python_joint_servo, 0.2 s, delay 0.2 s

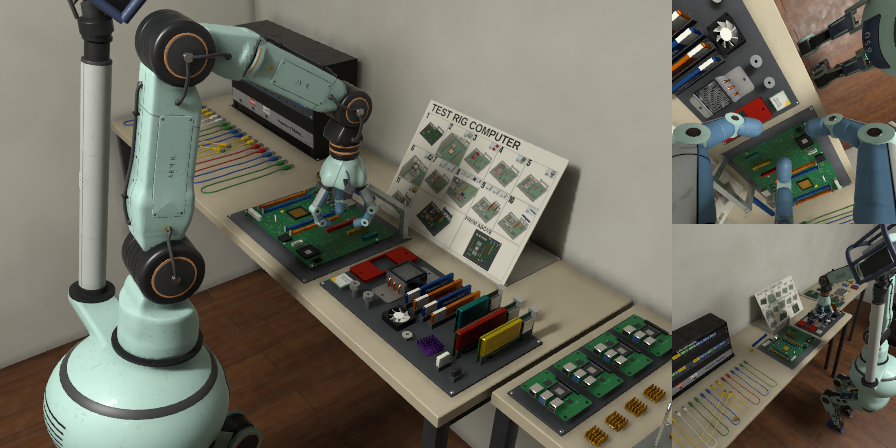R joints 5 -6 118 1 60 -125, 333 -29 161, -4 0 -100, -49 87 2, 51, tips 0 -34 135, 29 17 135, -29 17 135. Torso joints 156. Base. Camera -385 -991 891, 50 69 -52, 81 -59 0
arm.servo_j([0.085, -0.111, 2.053, 0.012, 1.043, -2.178])
arm.gripper.move(0.051)
arm.move_thumb(0.000, -0.034, 0.135)
arm.move_index(0.029, 0.017, 0.135)
arm.move_middle(-0.029, 0.017, 0.135)
torso.move(0.156)
base.move(0.000, 0.000, 0.000)

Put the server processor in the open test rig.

arm.servo_j([0.081, 0.020, 2.178, 0.015, 0.782, -2.177])
arm.gripper.move(0.052)
